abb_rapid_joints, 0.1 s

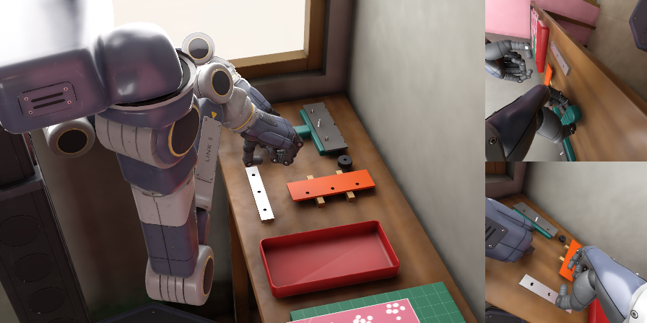R joints -37 5 -17 120 -33 -105 52, 337 -22 872, 0 0 -100, 98 -19 0, 20, tips 16 22 107, 17 71 107, 6 43 74, -10 40 66, -21 39 59. L joints -9 -11 10 117 39 -75 -111, 399 115 822, 65 2 -76, 10 99 11, 26, tips 15 -25 124, 24 -67 125, 7 -66 125, -10 -43 56, -22 -42 51. Torso joints 572. Base. Camera -40 -807 1638, 28 70 -66, 92 -40 -3
T_ROB_R: MoveAbsJ [-37.3,5.0,-17.4,120.1,-33.1,-105.0,51.7], vmax, fine, tool0;
T_ROB_R: g_MoveTo 20.1;
T_ROB_R: Set_thumb [16.4,22.2,106.7];
T_ROB_R: Set_index [16.7,71.4,107.5];
T_ROB_R: Set_middle [6.2,43.0,73.6];
T_ROB_R: Set_ring [-9.7,40.3,65.8];
T_ROB_R: Set_little [-21.0,38.9,59.5];
T_ROB_L: MoveAbsJ [-8.9,-11.1,9.9,116.8,38.7,-75.4,-111.4], vmax, fine, tool0;
T_ROB_L: g_MoveTo 26.5;
T_ROB_L: Set_thumb [15.5,-24.9,124.2];
T_ROB_L: Set_index [23.7,-66.5,125.2];
T_ROB_L: Set_middle [6.5,-66.3,125.5];
T_ROB_L: Set_ring [-10.4,-43.2,55.7];
T_ROB_L: Set_little [-21.9,-41.7,50.8];
Set_torso [571.9];
Set_base [0.0,0.0,0.0];

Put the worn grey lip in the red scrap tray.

T_ROB_R: g_MoveTo 26.2;
T_ROB_R: Set_thumb [17.4,17.2,114.7];
T_ROB_R: Set_index [15.7,79.4,118.5];
T_ROB_R: Set_middle [5.2,44.0,85.6];
T_ROB_R: Set_ring [-9.7,39.3,70.8];
T_ROB_R: Set_little [-21.0,38.9,60.5];
T_ROB_L: MoveAbsJ [-8.9,-11.0,9.9,116.8,38.6,-75.5,-111.3], vmax, fine, tool0;
T_ROB_L: g_MoveTo 12.0;
T_ROB_L: Set_thumb [17.6,-58.9,111.2];
T_ROB_L: Set_index [21.3,-47.6,118.3];
T_ROB_L: Set_middle [5.5,-50.8,119.0];
T_ROB_L: Set_ring [-10.1,-42.7,55.8];
T_ROB_L: Set_little [-21.3,-41.1,51.3];
Set_base [-0.1,-0.1,0.0];
